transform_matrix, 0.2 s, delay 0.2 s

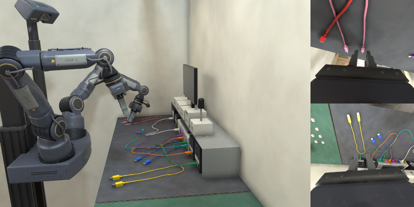R 398 -307 275, 30 6 -95, -21 98 0, 24. L 385 422 35, -47 -19 -86, 39 -92 0, 24. Base. Camera 447 -1293 521, 7 97 -22, 100 -8 -4
right matrix: -0.932 -0.206 0.299 0.398 -0.196 0.978 0.064 -0.307 -0.306 0.001 -0.952 0.275; gripper: 0.024
left matrix: 0.796 0.387 -0.466 0.385 0.335 -0.922 -0.194 0.422 -0.505 -0.002 -0.863 0.035; gripper: 0.024
base: 0.000 0.000 0.000

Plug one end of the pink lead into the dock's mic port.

right matrix: -0.931 -0.206 0.300 0.397 -0.196 0.978 0.065 -0.307 -0.307 0.002 -0.952 0.275
left matrix: 0.794 0.392 -0.465 0.387 0.339 -0.920 -0.196 0.423 -0.504 -0.002 -0.864 0.016
